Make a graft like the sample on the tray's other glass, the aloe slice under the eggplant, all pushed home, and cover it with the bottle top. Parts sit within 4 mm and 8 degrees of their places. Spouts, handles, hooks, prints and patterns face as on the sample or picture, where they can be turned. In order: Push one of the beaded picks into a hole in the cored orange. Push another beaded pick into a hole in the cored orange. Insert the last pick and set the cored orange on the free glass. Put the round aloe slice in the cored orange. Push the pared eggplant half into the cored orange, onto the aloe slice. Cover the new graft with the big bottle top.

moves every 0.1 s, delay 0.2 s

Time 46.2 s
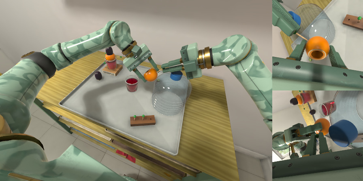C547 R529565342421551534541586469009e597565261 L517578344562576481422557474061e419553327 E526548

hold
hold
L506492499500500497507
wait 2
R495503497
R499499496
R502495496
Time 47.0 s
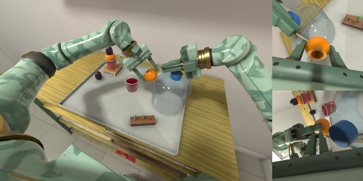C547 R529565341421551534542586469009e597565261 L517578344563576480422558474061e419552327 E526548

R503494496
R502496497
hold
hold
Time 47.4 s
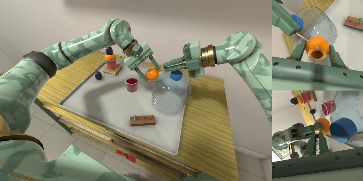C547 R530563341421551533542585469009e598563261 L519576344564574480423559475060e419553327 E526548

R500498498500499500515
hold
L500499499500499500507
hold
R502498499
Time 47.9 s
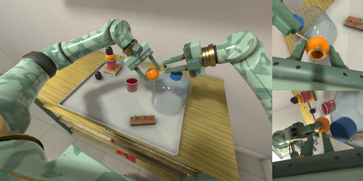C547 R530563340420551532542585469024e598563261 L518577344564574481424559474060e419553327 E526548

R504495498
R506492493500501497500
R508491487499501494500
R504497480499500490500 L498501502501500501500
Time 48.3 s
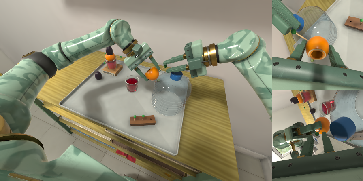C547 R531562340421552532543585469024e600562261 L519576344564574481424559473059e419553327 E526548

R494508474499500486500 L497504507502499503500
R486517471498501483500 L494508515503497506500
R482524471498501482500 L490513525504495510500
R479527473498500483500e495494506 L488516534505493513500
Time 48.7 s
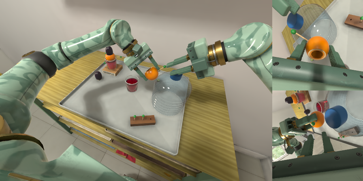C547 R530564329434568532559573466024e604557259 L517579348561578484421556473059e420552328 E526548

R478528474498500483500e490494510 L488517538506492515500
R478528474498501482500e488491513 L486517540507492516500
R478528474498501482500 L485516541508492516500
R479526474498500483500 L484516541508492516500
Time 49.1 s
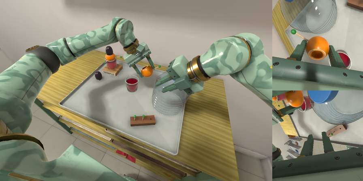C547 R522575319452582531574557464024e601554262 L512586362546589495415542469059e426547330 E526548

R481523476498500485500 L482516539507492516500
R485519480499500488500 L480517537507492516500
R490512486499500491500 L479519536508492516500
R495506491499500495500 L478522531507492516500
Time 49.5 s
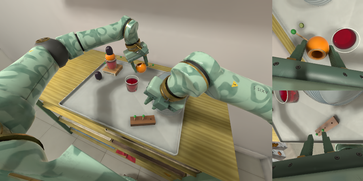C547 R513587308474592528585536462024e592549269 L505593380523597508411525462059e435543333 E526548

L479526526507492516500
R500500499500500500500 L483529520507493514500
R500499500 L488531513506495512500
L492526506504496508500
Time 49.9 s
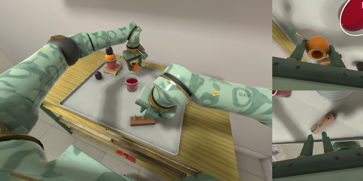C547 R511589305480594528587530462024e590547271 L494606393496598520413506452059e445544333 E526548

L497518502502498504500
L499510500
L500503499
hold
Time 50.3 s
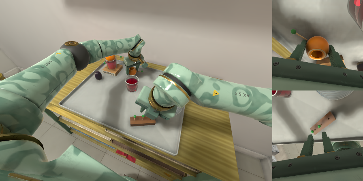C547 R511589305480594528587530462024e590547271 L492615395487597522414500449059e450548333 E526548

hold
hold
hold
L500500499500500500514
hold
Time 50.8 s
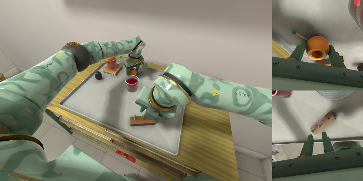C547 R511589305480594528587530462024e590547271 L492615395487597523414501449060e449548333 E526548

hold
hold
R500501500 L500497500
R499505500500500499500 L500494499
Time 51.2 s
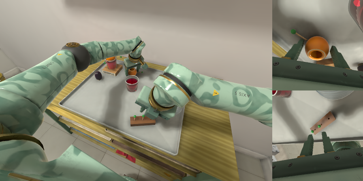C547 R511589305480594528587530462024e590547271 L492615395487597523414500449073e449548333 E526548

R498510500 L501489498500498499500
R498514502500500498500 L501486498499495498500
R498516503500500498500 L502486498498491496500
R497514504500500498500e492509502 L502488499497487494500
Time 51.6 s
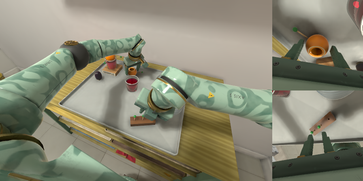C547 R510595306482594528588528462024e589549271 L493610395488597521417502444073e449546333 E526548

R498510504 L502490499496486493500
R498506502 L502491500495485493500
R499503501 L502492500495484493500
L501492500496484493500
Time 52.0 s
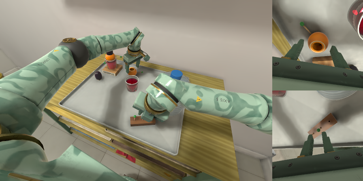C547 R509599307483595527588527462024e587552272 L494606395494599514430505429073e450544333 E526548

L500492500496484492500
L500492501496485492500
L499492501496485493500
L498492500496484493500
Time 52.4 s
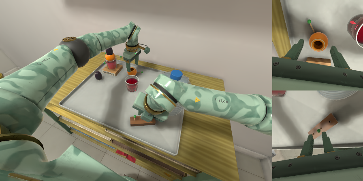C547 R509599308483595527588527462024e587552272 L494603395503600507450507414073e450544333 E526548

L496494499496484493500
L495495499496485492500
L495497499496485492500
L494498499496484493500
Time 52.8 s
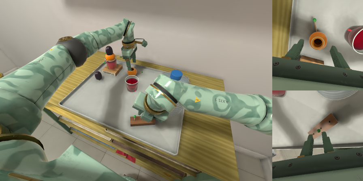C547 R509599308483595527588527462024e587552272 L492600395515599502476505403073e446544333 E526548

L494500498496485493500
L496502498497487493500
L497503499497490495500
L498504499498493497500
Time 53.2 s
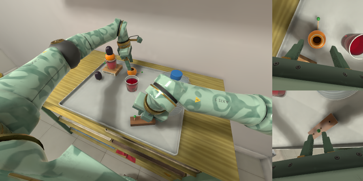C547 R509599308483595527588527462024e587552272 L490600395523597501496502400073e440546333 E526548

L500503499499496498500
hold
hold
hold
